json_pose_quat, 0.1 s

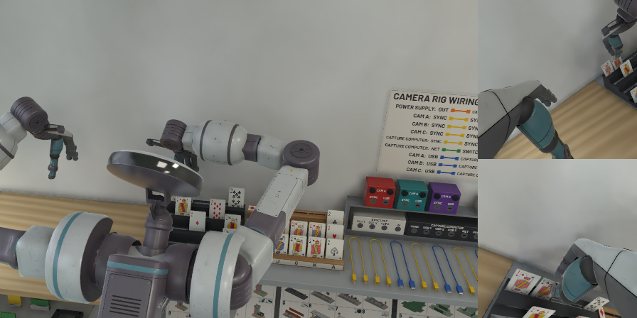R 719 84 178, -5 -7 -100, 99 -16 -4, 3, tips 22 42 153, 24 75 155, 9 54 93. L 490 451 304, 0 0 -100, -100 0 0, 119, tips 21 14 152, 30 -130 154, 6 -130 154. Camera -953 -417 1117, 88 16 -44, 20 -98 4
{"right": {"position": [0.719, 0.084, 0.178], "rotation": [0.010, 0.760, 0.648, -0.042], "gripper": 0.003, "thumb": [0.022, 0.042, 0.153], "index": [0.024, 0.075, 0.155], "middle": [0.009, 0.054, 0.093]}, "left": {"position": [0.490, 0.451, 0.304], "rotation": [0.000, 0.707, -0.707, 0.000], "gripper": 0.119, "thumb": [0.021, 0.014, 0.152], "index": [0.030, -0.130, 0.154], "middle": [0.006, -0.130, 0.154]}}

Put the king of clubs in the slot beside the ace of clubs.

{"right": {"position": [0.716, 0.085, 0.169], "rotation": [0.009, 0.759, 0.649, -0.040], "index": [0.024, 0.076, 0.155], "middle": [0.009, 0.054, 0.092]}, "left": {"position": [0.490, 0.450, 0.305]}}
